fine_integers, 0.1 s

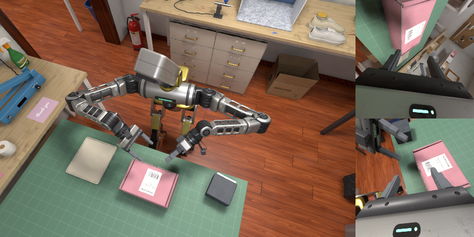R 420 -18 1044, 23 71 -67, 96 -29 3, 80. L 417 102 1021, 62 -61 -50, 58 -7 81, 70. Base. Camera 684 198 1917, -46 -10 -88, -22 98 0
41955,-1777,104362,-20020,-15107,-9246,8020,41724,10219,102098,17551,11520,2502,6958,0,0,0

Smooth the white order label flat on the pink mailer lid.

done
